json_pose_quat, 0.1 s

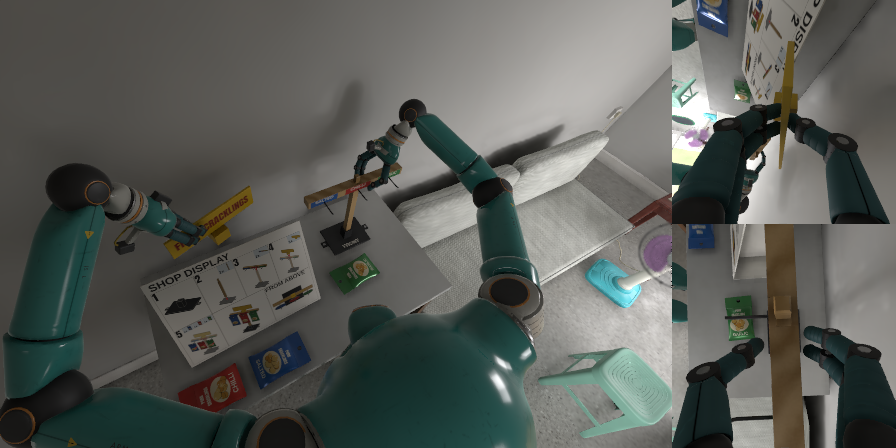R 547 -256 297, 1 45 -89, 100 1 2, 43, tips 0 -31 145, 12 30 146, -12 29 146. L 493 244 412, 13 -43 -89, 93 36 -4, 0, tips 0 9 144, 12 -7 146, -12 -8 146. Base. Camera 51 197 968, 47 -35 -81, -49 -87 9
{"right": {"position": [0.547, -0.256, 0.297], "rotation": [0.159, -0.682, -0.693, -0.171], "gripper": 0.043, "thumb": [0.000, -0.031, 0.145], "index": [0.012, 0.030, 0.146], "middle": [-0.012, 0.029, 0.146]}, "left": {"position": [0.493, 0.244, 0.412], "rotation": [0.181, 0.548, 0.804, -0.146], "gripper": 0.000, "thumb": [0.000, 0.009, 0.144], "index": [0.012, -0.007, 0.146], "middle": [-0.012, -0.008, 0.146]}, "base": [0.000, 0.000, 0.000]}

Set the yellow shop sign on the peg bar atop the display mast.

{"right": {"position": [0.547, -0.258, 0.300], "gripper": 0.044, "thumb": [0.000, -0.032, 0.145], "middle": [-0.012, 0.030, 0.146]}, "left": {"thumb": [0.000, -0.017, 0.128], "index": [0.012, 0.016, 0.133], "middle": [-0.012, 0.015, 0.134]}}
